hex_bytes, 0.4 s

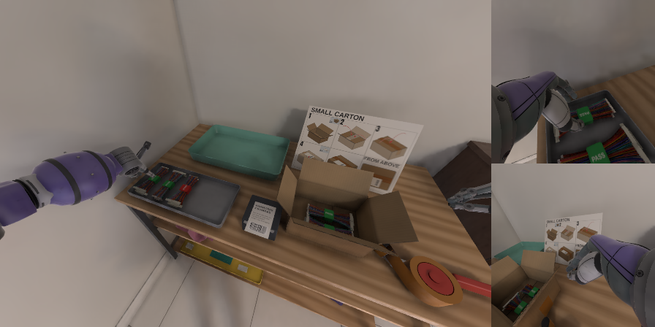R 543 360 242, -70 66 26, 22 -14 97, 0, tips 15 42 124, 22 51 126, 4 50 125, -12 51 122. L -424 501 483, 15 92 36, 94 -2 -35, 49, tips 15 -15 124, 24 -78 125, 6 -79 126, -10 -40 66. Base. Head 9 43. Camera 576, 0 68 74, 100 0 0

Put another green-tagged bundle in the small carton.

800800800800800800FFF8008008008008008008008008008008008007F582089E89181985B7F4800800800800800800800800800800800800800800800800800
